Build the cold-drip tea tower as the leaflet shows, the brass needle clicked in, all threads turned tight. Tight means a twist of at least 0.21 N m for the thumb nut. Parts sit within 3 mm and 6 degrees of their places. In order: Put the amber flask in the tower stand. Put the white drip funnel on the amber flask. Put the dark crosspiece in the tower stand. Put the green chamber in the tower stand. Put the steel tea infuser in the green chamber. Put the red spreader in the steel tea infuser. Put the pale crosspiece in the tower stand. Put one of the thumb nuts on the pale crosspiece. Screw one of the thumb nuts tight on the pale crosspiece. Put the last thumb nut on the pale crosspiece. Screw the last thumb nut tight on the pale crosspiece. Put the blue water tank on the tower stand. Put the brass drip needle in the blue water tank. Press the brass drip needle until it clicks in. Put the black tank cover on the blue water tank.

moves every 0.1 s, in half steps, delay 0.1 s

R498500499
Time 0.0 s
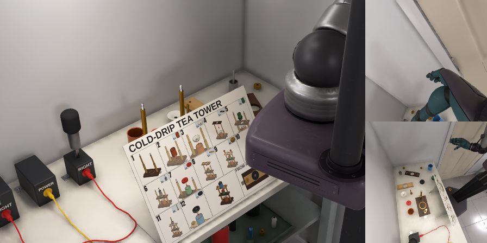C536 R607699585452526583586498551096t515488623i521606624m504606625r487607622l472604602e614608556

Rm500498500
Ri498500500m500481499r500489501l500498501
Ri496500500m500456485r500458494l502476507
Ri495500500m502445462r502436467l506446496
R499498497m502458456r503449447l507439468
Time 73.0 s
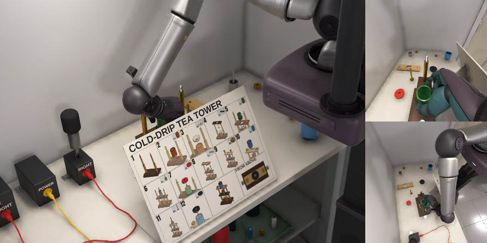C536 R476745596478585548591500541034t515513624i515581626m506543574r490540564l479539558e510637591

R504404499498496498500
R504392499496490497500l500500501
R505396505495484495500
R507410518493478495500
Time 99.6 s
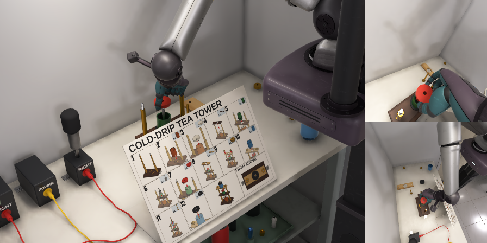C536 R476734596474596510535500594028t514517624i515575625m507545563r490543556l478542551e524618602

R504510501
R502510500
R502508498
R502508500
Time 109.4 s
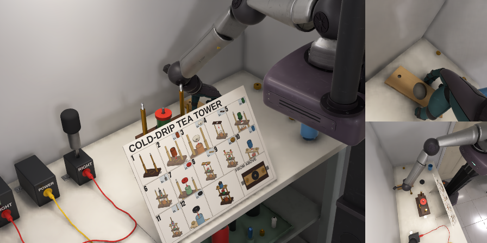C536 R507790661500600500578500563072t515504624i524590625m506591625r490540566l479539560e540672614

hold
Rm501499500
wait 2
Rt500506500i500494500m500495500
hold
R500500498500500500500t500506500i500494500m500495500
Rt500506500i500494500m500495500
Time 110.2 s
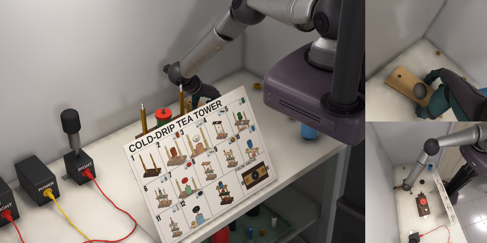C536 R507790661500600500578500563062t515509624i524585625m507587625r490540566l479539560e540672614

Ri500495500m500495500
Rt500505500i500495500m500495500
Rt500499500i499500500m500495500
Rm500495500
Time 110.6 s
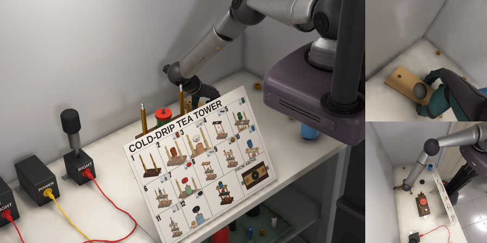C536 R507790660500600500578500563056t515511624i524581625m507582625r490540566l479539560e539672614

Rt500508500i499496500m500497500
Rt501526496i499488499m499491498r500500498l500501498
Rt503541490i499481497m499484496r500500497l501500497
Rt504544487i499478496m499481494l501500497
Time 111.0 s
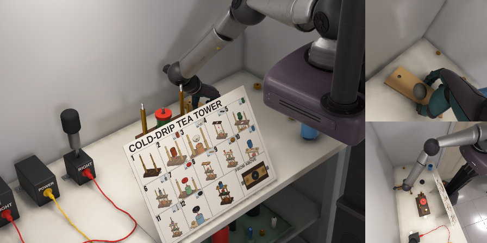C536 R507790660500600500578500563052t515513624i523581625m506581625r490540564l479539558e539672614

Rt504543487i499476495m500479494r500500497l501500497
Rm500478494r500500497
Rl500500498
Rt504543486r500500497l500500498
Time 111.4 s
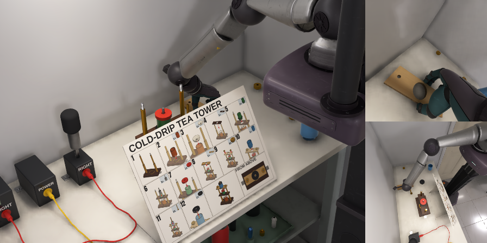C536 R507790660500600500578500563052t515514624i524580625m507580625r490540560l479539554e540672614

hold
Rr500501497l500501498
hold
R502490498
R502474498r499501499l500501499
R500450498500498500500
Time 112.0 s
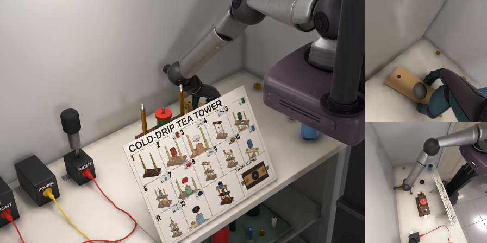C536 R507789660500600500578500563052t515514624i524580625m507580625r490541558l479541552e540671615

R497428493500494500500
R488408486500484500500r500501499l500501499
R480394474500472500500
R472386464500462500500
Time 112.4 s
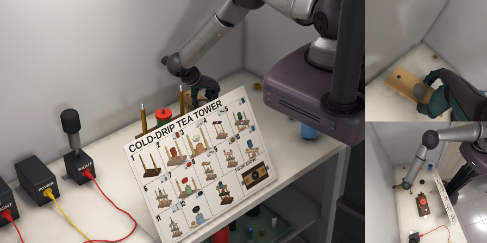C536 R506776659500600500573500568052t515514624i524580625m507580625r490542556l478542551e541657619

R467386457500454500500
R466392453498452500500
R463400448498450500500
R461406444498450500500
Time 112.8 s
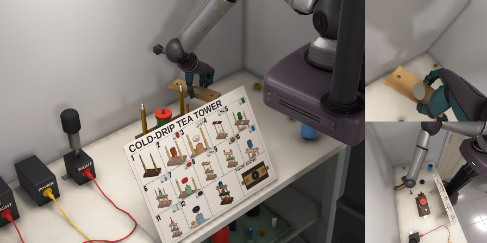C536 R500759652500600500553500585052t515514624i524580625m507580625r490542556l478542551e542638620

R460410440500450500500
R459414438500450500500e505418485
R457416437500450500500
R457418435498450500500
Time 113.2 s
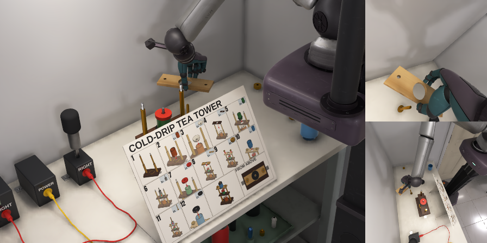C536 R493745642500600500528500596052t515514624i524580625m507580625r490542556l478542551e542624617

R459420436498450500500
R459420434498450500500
R459422434500450500500
R462424432500450500500
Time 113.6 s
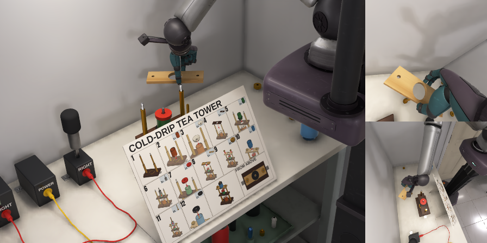C536 R486733632501600499501501600052t515514624i524580625m507580625r490542556l478542551e544612613

R462428430500450502500
R469434427500450502500t505543486m498478494r500501499
R473440424500452500500e516450479
R480450419500452500500
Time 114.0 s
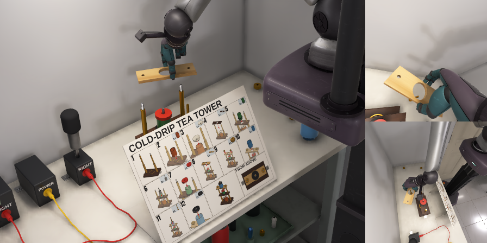C536 R480722621501600500474500597052t516514624i524580625m506580625r490543556l478542551e545603609

R487460414500452500500
R492472413500452500500
R497482416500456502500
R500492425500462502500
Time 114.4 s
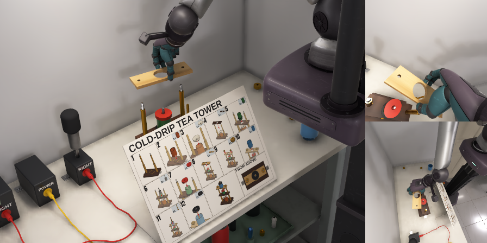C536 R478717606501600500448500585052t516514624i524580625m506580625r490543556l478542551e547597606

R501504437500468502500
R502514454500478500500
R503522470500486500500
R503524484
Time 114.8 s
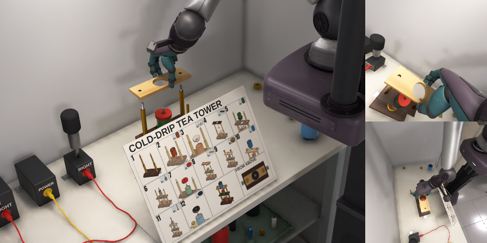C536 R478719599500600500438500579052t516514624i524580625m506580625r490543556l478542551e545598605

R503522492
R503516496
hold
hold
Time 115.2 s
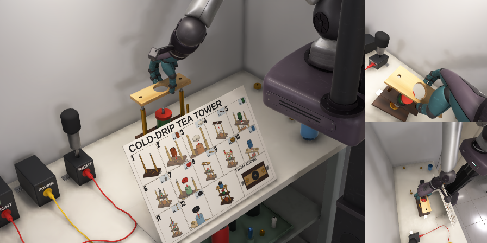C536 R478722598500600500437500578052t516514624i524580625m506580625r490543556l478542551e544600606

hold
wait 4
R504502501500498502500
R504506503498498502500
R506510503
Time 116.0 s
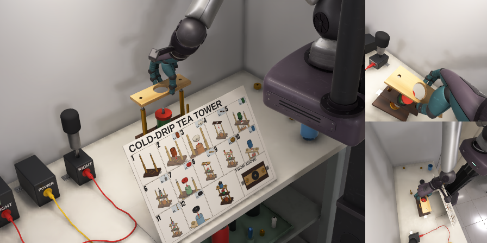C536 R478722598500600500437500578052t516514624i524580625m506580625r490543556l478542551e544601607

R504512503498498502500
R504512501t503543486m500479494e502516513
R502514500e500518512
R502514498e498518512
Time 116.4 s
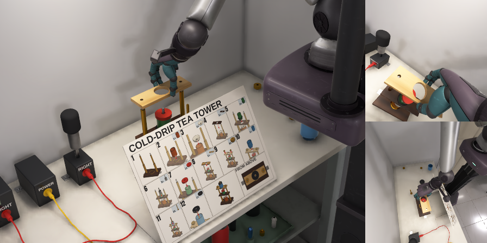C536 R478725599499600499436500577052t516514624i524580625m507580625r490543556l478542551e544603609

R502514498
R502512498
R504512501
R502514500
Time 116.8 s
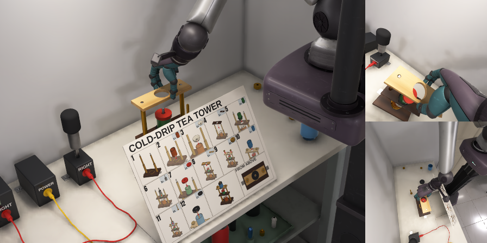C536 R478727599499600499436500577052t516514624i524580625m507580625r490543556l478542551e544605610

R502514500
R502514498
R504512499
R504510499
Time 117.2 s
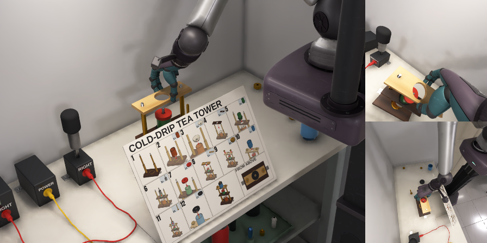C536 R478729599499600499436500577052t516514624i524580625m507580625r490543556l478542551e543607610

hold
R502498498
hold
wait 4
Rt502539488i498479496m499481495
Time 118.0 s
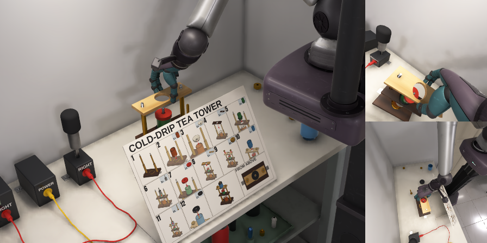C536 R478730599499600499436500577052t516513624i524580625m507580625r490543556l478542551e542608610

Rt501519497i499490499m499491498
Rt500499500i500501500m500501500
Rt500498500i500503500m500503500
Rt500496500i500504500m500504500
Rt500489499i500510500m500510500r500499502l500499501
Rt499491500i500508500m500508500r500498506l501498505
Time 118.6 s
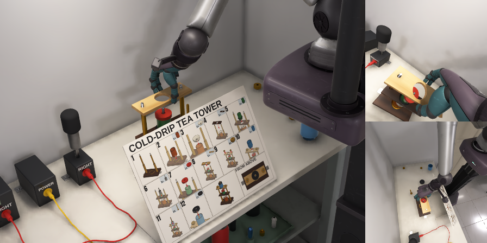C536 R478730599499600499436500577063t516508624i524586625m507586625r490543556l478542551e542608610

Rt499496500i500502500m500502500r500499504l500498503
Rt500502500m499498500r500498504l501498506
Rt500503500r500499505
Rt500502500
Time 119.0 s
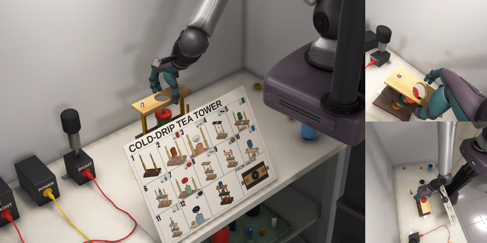C536 R478730599499600499436500577069t515505624i524588625m506588625r490540562l479539557e542608610

R504486501r500501503l500500502
R504470501t500501500r500500502
R511460504500504500500r500500501l500500501
R523458510500508500500
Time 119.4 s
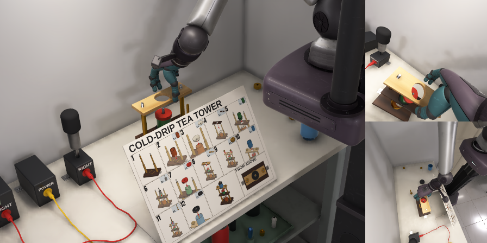C536 R479726599499600499437500577068t515506624i524588625m506588625r490540566l478539559e544604609

R541468520500514500500
R563478532500520500500e546474506
R585492544502526502500e554484516
R606504554502534500500e561494523
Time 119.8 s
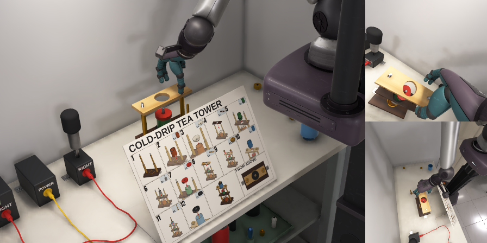C536 R487722603499600499444500583067t515506624i524588625m506588625r490540566l478539559e550600609

R619520560502540500500
R627534564500544500500
R629548562500544500500
R629558560500546500500e557546543
